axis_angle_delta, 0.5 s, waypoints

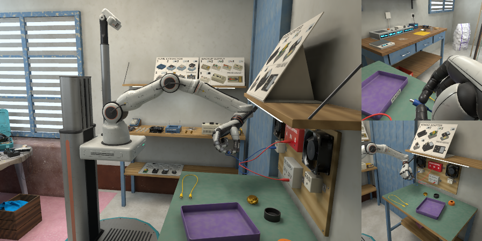R 677 -220 954, 11 -61 -79, -93 -34 14, 0, tips 24 53 155, 26 77 157, 9 64 89, -15 61 80, -31 60 72. Base. Camera 604 -1299 1297, -13 98 -18, 99 13 1

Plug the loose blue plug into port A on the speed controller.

position: 4.0 -0.9 6.7; rotation: -0.44 0.49 0.75 29.3; gripper: 0.0; thumb: 0.5 2.3 -1.3; index: 0.5 -2.0 -1.4; middle: 0.0 0.0 0.0; ring: 0.0 0.0 0.0; little: 0.1 0.0 0.0
base: 0.0 0.0 0.0
